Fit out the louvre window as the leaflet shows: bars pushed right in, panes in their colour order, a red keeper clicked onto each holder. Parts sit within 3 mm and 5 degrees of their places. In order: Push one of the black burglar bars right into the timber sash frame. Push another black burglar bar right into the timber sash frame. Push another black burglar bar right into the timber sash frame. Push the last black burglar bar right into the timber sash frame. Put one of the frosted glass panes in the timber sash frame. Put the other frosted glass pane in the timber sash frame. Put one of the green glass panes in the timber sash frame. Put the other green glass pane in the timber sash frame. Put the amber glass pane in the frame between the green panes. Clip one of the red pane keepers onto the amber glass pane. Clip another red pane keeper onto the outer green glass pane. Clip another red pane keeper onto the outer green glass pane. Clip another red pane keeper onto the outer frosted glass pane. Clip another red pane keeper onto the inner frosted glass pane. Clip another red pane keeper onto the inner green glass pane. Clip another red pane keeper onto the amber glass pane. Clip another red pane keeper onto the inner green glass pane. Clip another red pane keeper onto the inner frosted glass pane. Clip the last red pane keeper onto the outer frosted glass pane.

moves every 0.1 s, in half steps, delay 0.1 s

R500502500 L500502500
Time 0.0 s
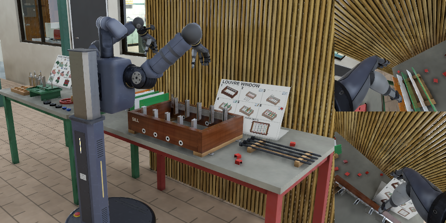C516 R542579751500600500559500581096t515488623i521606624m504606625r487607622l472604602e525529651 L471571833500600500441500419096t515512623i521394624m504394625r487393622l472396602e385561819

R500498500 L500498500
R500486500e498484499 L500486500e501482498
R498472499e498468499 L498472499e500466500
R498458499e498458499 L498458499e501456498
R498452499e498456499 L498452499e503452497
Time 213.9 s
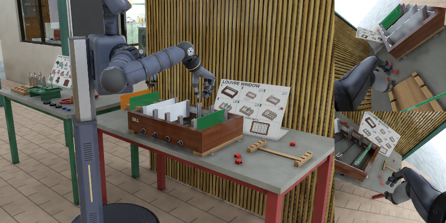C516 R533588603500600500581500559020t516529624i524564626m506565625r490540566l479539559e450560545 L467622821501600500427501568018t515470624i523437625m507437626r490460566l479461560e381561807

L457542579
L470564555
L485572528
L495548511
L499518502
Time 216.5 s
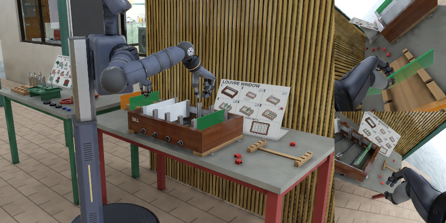C516 R533588603500600500581500559020t516529624i524564626m506565625r490540566l479539559e450560545 L458645839500600500426501567004t515464625i524444626m507445626r490460566l479461560e394557813

Lt501491496i499503498m499504497r500500498l500500499
Lt502485494i498504497m499506496r500500497l501500497
Lt502484495i499505498
Lt502486495i499506498m499507496r500500497l501500497
Lr500500497
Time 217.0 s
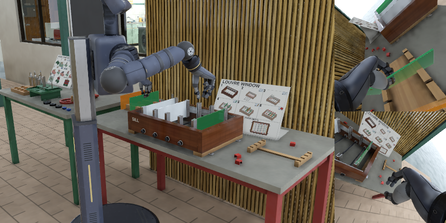C516 R533588603500600500581500559020t516529624i524564626m506565625r490540566l479539559e450560545 L458645839500600499426501567000t515462624i523446625m506446626r490460563l479461557e394557813

Ll500500498
L500482500r500500497l500500498
L503446499
L504412495r500499497l500499498
L505394489
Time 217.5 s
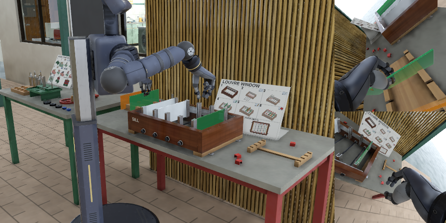C516 R533588603500600500581500559020t516529624i524564626m506565625r490540566l479539559e450560545 L458640839500600499426501567000t515462624i524446625m506446625r490460559l479461554e391557812

L510394474
L521402455t501487495r499499498l500499499
L531420437
L537440420
L543458407r500498499l500499499
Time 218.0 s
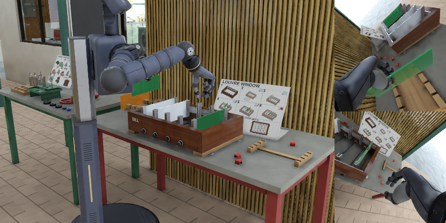C516 R533588603500600500581500559020t516529624i524564626m506565625r490540566l479539559e450560545 L462614830501600500426500567000t515462624i524446625m506446625r490458557l478459552e381559807

L545472402
L547482398499500497500
L547486398
L547486398
L546486400498502499500
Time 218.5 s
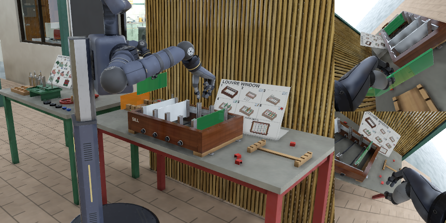C516 R533588603500600500581500559020t516529624i524564626m506565625r490540566l479539559e450560545 L473607807501600500426501567000t515462624i524446625m506446625r490457556l478458551e381558808

L546486400
L547486398499500497500
L547484398
L546484400499500497500
L546486400
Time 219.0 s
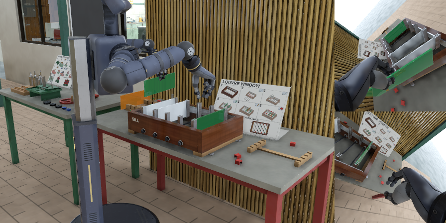C516 R533588603500600500581500559020t516529624i524564626m506565625r490540566l479539559e450560545 L488603777502600500427501568000t515462624i524446625m506446625r490457556l478458551e394555813

L547486398e588472514
L547486398499500497500e597464509
L548484401e608462499
L546486400e612462492
L546486400
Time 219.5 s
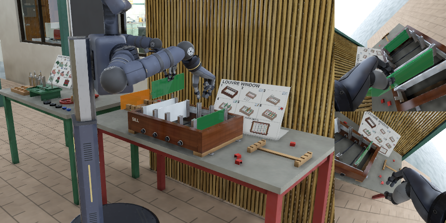C516 R533588603500600500581500559020t516529624i524564626m506565625r490540566l479539559e450560545 L501599749503600500427502568000t515462624i524446625m506446625r490457556l478458551e420547816

L546486400499500497500
L547484398
L546488400e614470449
L544496399t500487496i498507497e608472442
L538518416e588488448
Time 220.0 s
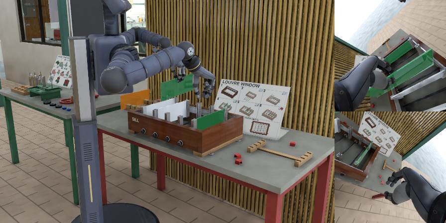C516 R533588603500600500581500559020t516529624i524564626m506565625r490540566l479539559e451560545 L512595725504600500427503568000t515461624i524446625m506446625r490457556l478458551e452539807

L525548445499500497500
L512552475
L503528495
hold
hold
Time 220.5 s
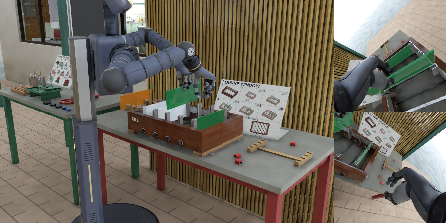C516 R533588603500600500581500559020t516529624i524564626m506565625r490540566l479539559e450560545 L520603709505600499427504568000t514462624i524447625m506446625r490457556l478458551e467541798

hold
L500502500
hold
hold
hold
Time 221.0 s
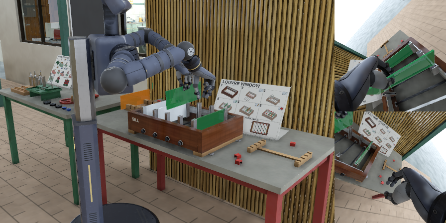C516 R533588602500600500581500559020t516529624i524564626m506565625r490540566l479539559e450560545 L520603709505600499427504568000t514462624i524447625m506446625r490457556l478458551e467541798

hold
hold
L500506496501498503500
L500510496504496506500
L500508496
